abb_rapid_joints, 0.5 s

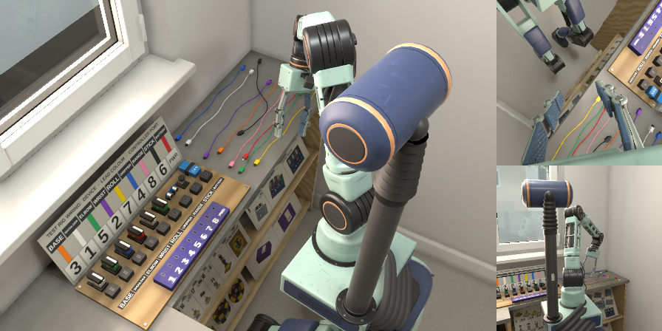R joints 15 19 -34 108 19 78 -28, 318 -205 153, -12 36 -93, 50 83 26, 64. Torso joints 214. Base. Camera -216 727 1187, 40 -54 -74, -81 -59 0
MoveAbsJ [14.9,19.2,-34.0,108.2,19.3,77.6,-28.5], vmax, fine, tool0;
g_MoveTo 64.2;
Set_torso [213.5];
Set_base [0.0,0.0,0.0];

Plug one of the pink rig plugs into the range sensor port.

MoveAbsJ [20.3,45.9,-29.9,86.0,41.8,102.2,4.1], vmax, fine, tool0;
g_MoveTo 29.1;
Set_base [-0.1,-0.1,0.0];
